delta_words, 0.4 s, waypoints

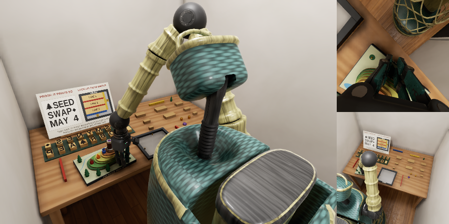R -190 682 714, 0 100 0, -42 -1 -91, 15. Base. Camera 740, 2 49 87, 100 -5 0

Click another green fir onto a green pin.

R down 7 close 15 B500500500
